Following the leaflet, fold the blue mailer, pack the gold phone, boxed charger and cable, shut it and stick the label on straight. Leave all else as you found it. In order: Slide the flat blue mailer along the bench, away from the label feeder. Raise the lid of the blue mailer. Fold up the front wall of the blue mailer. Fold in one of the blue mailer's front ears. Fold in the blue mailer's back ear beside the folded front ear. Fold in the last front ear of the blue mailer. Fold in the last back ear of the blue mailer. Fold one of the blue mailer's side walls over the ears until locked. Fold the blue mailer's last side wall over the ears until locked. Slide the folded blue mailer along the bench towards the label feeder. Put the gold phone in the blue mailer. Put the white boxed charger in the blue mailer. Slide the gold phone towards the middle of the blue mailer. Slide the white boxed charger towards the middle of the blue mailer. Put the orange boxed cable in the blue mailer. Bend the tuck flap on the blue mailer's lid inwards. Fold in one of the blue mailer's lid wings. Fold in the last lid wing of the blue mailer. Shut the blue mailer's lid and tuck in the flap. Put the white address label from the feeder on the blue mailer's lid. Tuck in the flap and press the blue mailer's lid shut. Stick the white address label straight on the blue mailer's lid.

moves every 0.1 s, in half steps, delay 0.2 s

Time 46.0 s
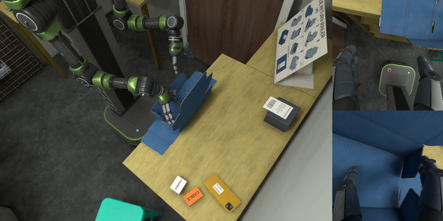C559 R481761401546574450468462413126t500427647i512574646m488574647e371721445 L494760481531592477441499419126t500575646i512426647m488427647e409718543

Rt500489495 L574472445510500512500
Rt500489494 L577464424514500520500
Rt500489494i500495502 L561470414517500523500
Rt500488494 L531478413514500520500
L505484414511500516500
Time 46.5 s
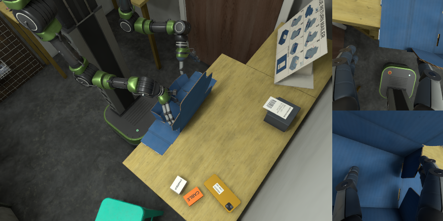C559 R481761401545574450468462414126t500427646i512574646m488574647e370721445 L505762472526595481441500420126t500575646i512426647m488427647e428721535

L482492418510500515500t500501500
Rt500488494 L463500423509500513500
Rt500488494i500495503 L448510436509498513500
L437518451508498512500t500502499
Rt500488494 L431526472
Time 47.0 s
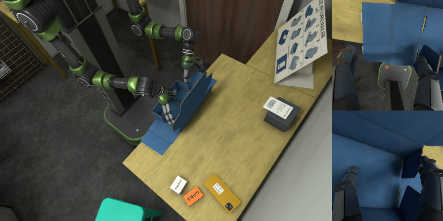C559 R481761401545574450468462414126t500426646i512574646m488574647e371721445 L504760456516598489440500420126t500574646i512426647m488427647e439721527

L434528488
Ri500493502 L452522499
Lt500501499
Rt500488494 L490504501
hold
